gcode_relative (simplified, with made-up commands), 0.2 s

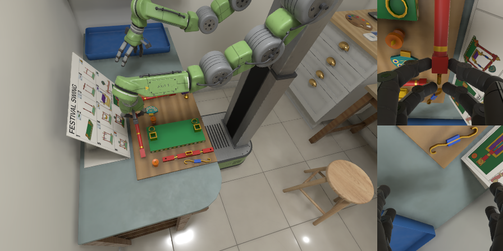R 604 -197 156, 38 0 -93, 64 73 26, 126, tips 18 -74 147, 18 74 147, -18 74 147, -18 -74 147. L 627 120 107, 2 -35 -94, 100 4 1, 17, tips 18 15 146, 18 -17 146, -18 -11 145, -18 11 145. Base. Camera 579 673 813, -21 -51 -84, -96 27 8

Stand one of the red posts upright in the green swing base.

T1 G91 G1 X-0.3 Y0.1 Z0.2
T2 G91 G1 X-1.1 Y17.7 Z42.2 A-0.4 B-0.1 C0.1 S1.1
T2 M100 (thumb) 0.0 -1.0 -1.0
T2 M100 (index) 0.0 3.0 -0.8
T2 M100 (middle) 0.0 2.4 -1.0
T2 M100 (ring) 0.0 -2.4 -1.0
